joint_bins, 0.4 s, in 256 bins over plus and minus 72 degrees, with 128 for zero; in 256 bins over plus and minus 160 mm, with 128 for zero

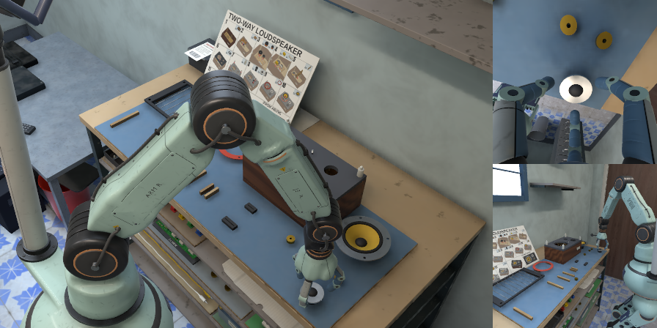R joints 36 31 116 9 28 57, 342 -260 55, 0 0 -100, -18 -98 0, 71, tips 0 -44 147, 37 22 146, -37 22 147. Torso joints 288. Base. Camera -233 -644 1115, 49 52 -70, 73 -68 0

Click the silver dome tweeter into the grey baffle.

128 131 128 129 125 127 128 128 128 128 128 128 128 128 128 128 128 128 128 128
